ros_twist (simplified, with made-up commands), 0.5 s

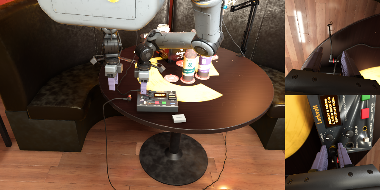R 346 -29 821, 0 0 -100, -98 -21 0, 29. L 301 113 855, 0 0 -100, 100 8 0, 50. Camera -669 -276 1510, 80 20 -57, 25 -97 1

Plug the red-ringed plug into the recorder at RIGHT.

right_twist: {linear: {x: 0.005, y: -0.027, z: 0.062}, angular: {x: 0.00, y: 0.00, z: 0.00}}
right_gripper: {position: 0.034}
left_twist: {linear: {x: 0.010, y: -0.068, z: -0.062}, angular: {x: 0.00, y: 0.00, z: 0.17}}
left_gripper: {position: 0.023}
